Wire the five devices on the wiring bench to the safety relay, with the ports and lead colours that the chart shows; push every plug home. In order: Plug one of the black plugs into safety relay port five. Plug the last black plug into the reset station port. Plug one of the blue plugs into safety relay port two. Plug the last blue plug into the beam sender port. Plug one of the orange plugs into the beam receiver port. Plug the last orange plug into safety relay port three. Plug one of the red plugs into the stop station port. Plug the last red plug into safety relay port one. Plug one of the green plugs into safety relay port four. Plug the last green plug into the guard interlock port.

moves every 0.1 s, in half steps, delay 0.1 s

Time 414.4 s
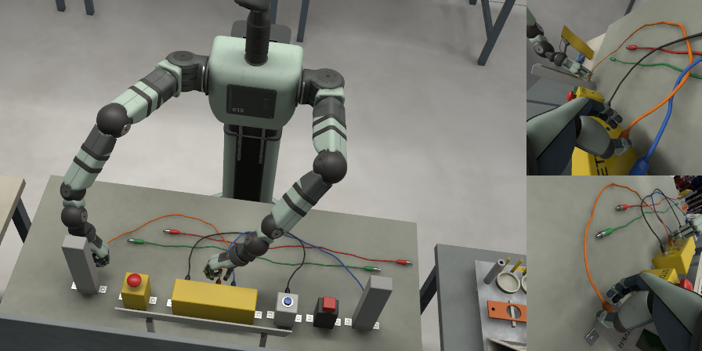C553 R404915484462591482592537491029t515520605i520561606m505562605r491535551e424809535 L499915474498598478599500488028t512482605i520441606m505440606r492466551e575821509

R539460544497526493500r500499503 L590460537503474501500r500500503
R541476530497532493500i500499500m500499500 L602476523503468501500
R543488523495534493500 L606490517503466503500r500500501
R542496521495534493500 L605498515503466503500
R543498523494534492500 L607500515503466501500
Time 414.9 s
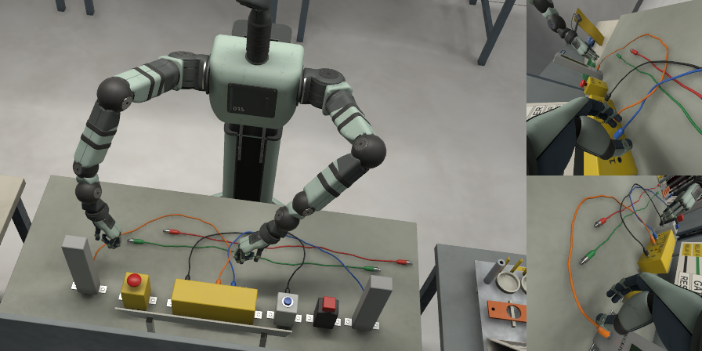C553 R413908493463592488589532469029t513518605i520560606m505560605r492534555e426798539 L522908481501598479599501512029t512482605i520440606m505440606r492466555e595814514

R543498523494534492500 L609500514503466501500e588504547
R543498523494532492500 L609500516503466501500
R543498523494532492500 L607500517501466502500
R543498523494534492500 L607500515501464502500
R541498524495534493500 L606498513503464501500
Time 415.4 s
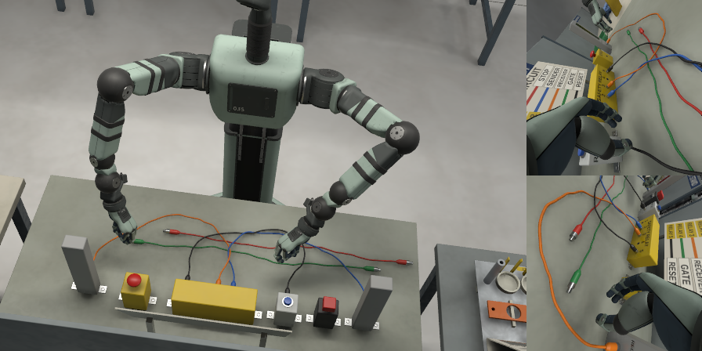C553 R424908499467594494577523441029t513518605i520560606m505560605r492534555e426792542 L551908485506598482590502543029t512482605i520440606m505440606r492466555e619814528

R540498522495534493500 L608498512503466501500e567518578
R542498521494534492500 L606500513503466501500e563528584
R541500524494534492500 L609500514503464501500
R541500524494532492500 L607498515503466501500
R541500524494532492500 L607498515501466502500
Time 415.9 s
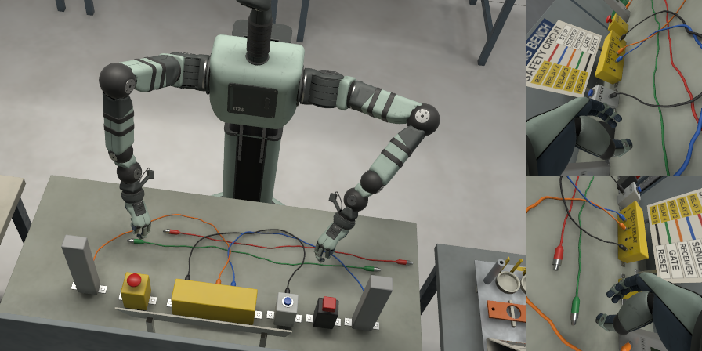C553 R437908506473596499553514416029t513518605i520560606m505560605r492534555e428790543 L583908489510599488569502572029t512482605i520440606m505440606r492466555e640823557

R540498522495534493500 L607500515500464500500
R540498522495534493500 L606500513502464499500
R541500524494534492500 L606500513503466501500
R541502524494534492500 L609500514503466501500
R538504523495534493500 L607502516503464501500
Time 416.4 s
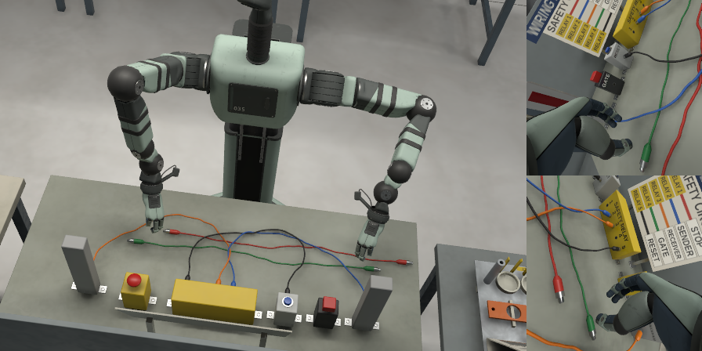C553 R448908512480598502525507403029t513518605i520560606m505560605r492534555e436790538 L612908493511599492542502591029t512482605i520440606m505440606r492466555e643843581

R538506523495534493500 L607504515503464501500
R538514523494532492500 L602514514503466501500
R536526522494530492500 L595526513502470499500
R527534517495524493500 L571534508502476499500
R515534509497514497500 L537536506500486500500
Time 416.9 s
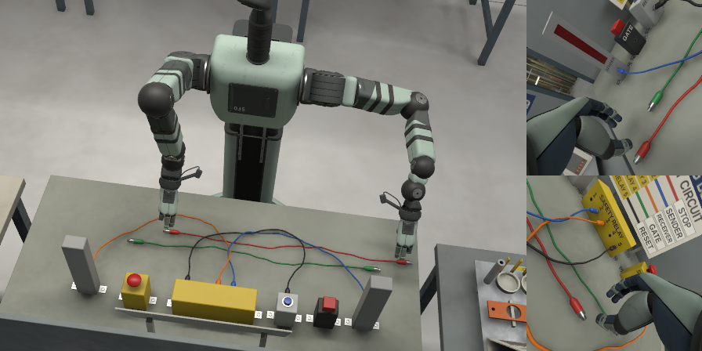C553 R459912517487599502497502400029t513518605i520560606m505560605r492534555e460797527 L640913497512599498513500599029t512482605i520440606m505440606r492466555e642847588

R504526505 L512524503
L502510504499498498500
hold
L496496502
hold
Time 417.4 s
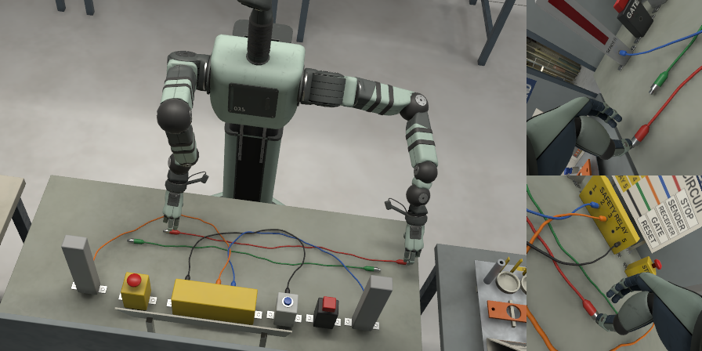C553 R460917518487599501493500400029t513518605i520560606m505560605r492534555e464802525 L643918497512599499509500600029t512482605i520440606m505440606r492466555e642848588

hold
R498500501
R494502501 L496498500
L493498499
hold
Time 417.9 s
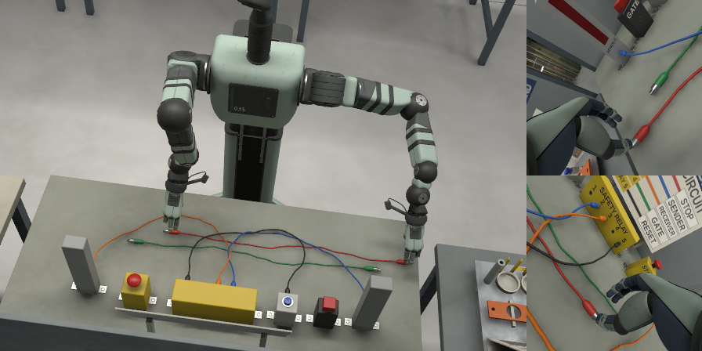C553 R460917517487599501493501400029t513518605i520560606m505560605r492534555e464802525 L643918497512599499509500600029t512482605i520440606m505440606r492466555e642848587

hold
hold
R502514499499502498500t500503500i500497500m500498500 L498514505t500497500i500503500m500503500e498506496
R503530497t500504499i500497499 L494528507t501495499i500504499m500503499e497510497
R503540497499502498500t500509498i500494499m500496499r500500499 L494536507t500498500i500502500e498510494
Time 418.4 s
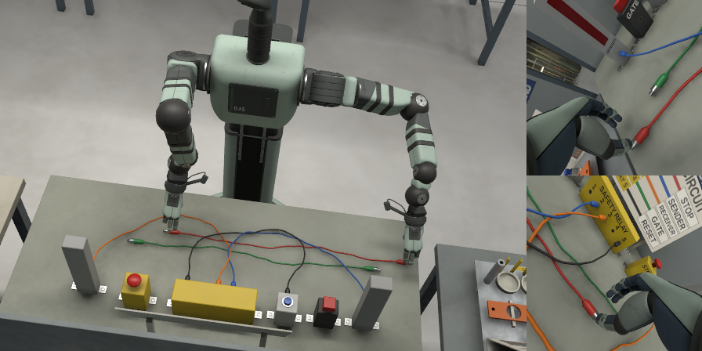C553 R460918517488599501492500400028t513519605i520559606m505560605r492534555e464803525 L642919497512599499509500600028t512481605i520441606m505440606r492466555e642848587

R502542499500502500500t499500500i500499500m500499500r500500501 L496538506500502500500t500499500e499508492
R500536500500502500500t500503500i500498500m500498500r500501500 L495534504e498508490
R500528500t500497501i500502500m500500501r500500501 L497526503
R499522503 L497520503
R497516503 L497514503
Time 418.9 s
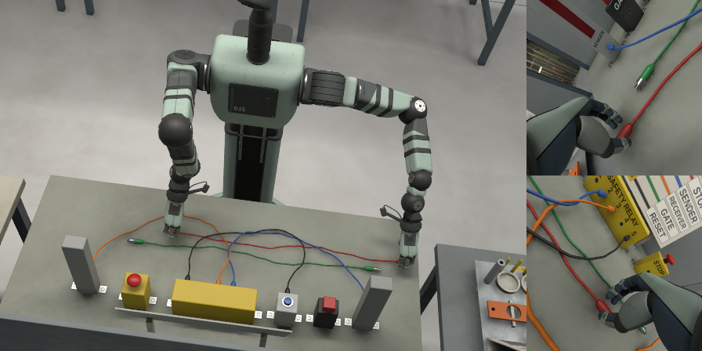C553 R461928516488599502490500400021t513523604i520556605m505557605r492534555e465815521 L642929497512599499510500600023t513479605i520443606m505443605r492466555e641851585

hold
R499502503 L499500503
hold
Li500500499
Rt500502500i500500501m500497499 Lt500498500i500503500m501501501
Rt500505500i500496500m500494499 Lt500495500i500506500m501504501
Li500505500m500505500
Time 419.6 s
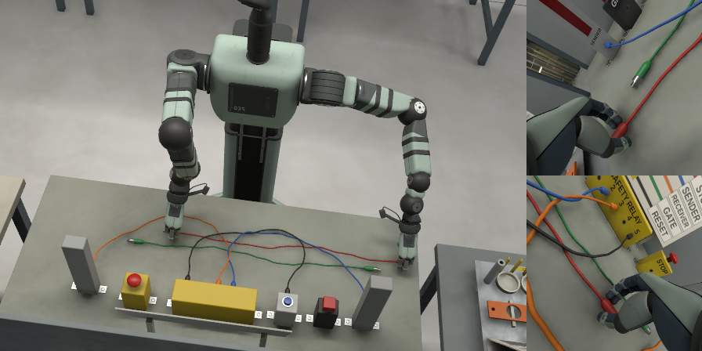C553 R461930516488599501491500400021t513523605i520556605m505556605r492534556e465816521 L641930497512599499510500600022t513478605i520444605m505443605r492466555e641851585

Rt500505500i500495500m500495500 Lt500495500i500506500m500506500
Rt500505500i500495500m500496500 Lt500495500i500506500m500506500
R498502505t500499500i500495500m500501500 Lt500499500i500506500m500506500
R498502505i500494500 Lt500496499i500503499m500502499
Rt500506498i500498499m500497499 Lt501490497i499504498m499503498r500500499
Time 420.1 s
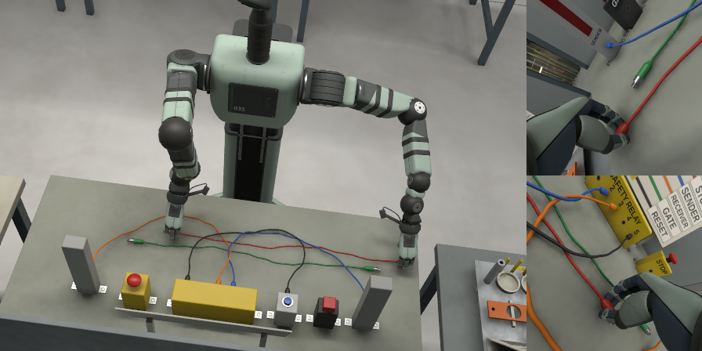C553 R461930516488599501491500400014t513525605i520552606m505552605r492534556e465816521 L642930497512599499510500600012t513475605i520450606m506450606r492466555e641851585

Rt501513496i499496498m500494498r500500498 Lt502484495i499506497m499505497r500500497
Rt502518494i499494497m500492497 Lm499506496
Rt502516495i499493497r500500497 Lt501485495i499509497m500507496
Rm499492497 Lm500507497r500500498
Rt501514496i498492498r500500498 Lr500500498
